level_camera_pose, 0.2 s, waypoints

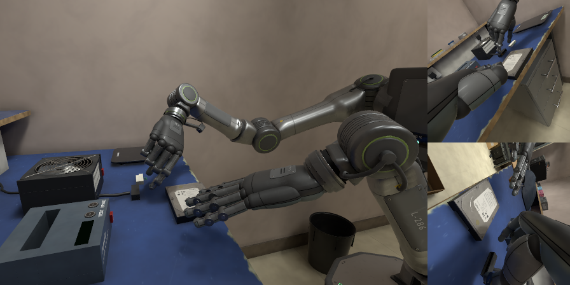R -154 251 558, -53 82 -20, 34 0 -94, 46, tips 18 12 148, 18 99 149, 7 52 89, -12 48 79, -26 47 71. L 84 273 371, -13 99 11, 95 16 -28, 54, tips 65 -108 81, 41 -173 112, 7 -187 116, -27 -175 112, -58 -146 99. Camera 1049, 1 27 96, 100 -2 0
R461563390447582480534500406046t500500500i500500500m500500500r500500500l500500500 L521568343487599511595516472054t500500500i500500500m500500500r500500500l500500500

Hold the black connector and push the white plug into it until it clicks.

R456563399446582481534500406046l501500499 L521568343487599511595516472053i500499499r500500499l500500499
